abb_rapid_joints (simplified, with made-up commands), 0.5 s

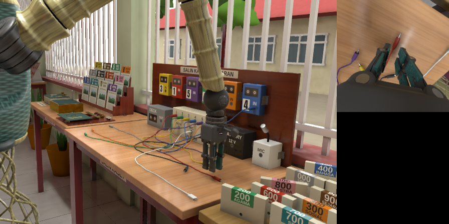R joints 136 32 -23 110 -14 -18 73, 562 -592 51, 0 0 -100, -99 14 0, 23. Torso joints 689. Base. Camera -325 -1123 425, 76 63 -18, 64 -76 3
MoveAbsJ [136.0,31.5,-22.9,110.0,-13.7,-18.4,73.0], v10, fine, tool0;
g_MoveTo 23.5;
Set_torso [689.3];
Set_base [0.0,0.0,0.0];

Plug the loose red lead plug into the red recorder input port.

MoveAbsJ [131.9,31.9,-21.9,108.6,-9.9,-16.3,76.7], v80, fine, tool0;
Set_base [0.1,0.0,0.0];
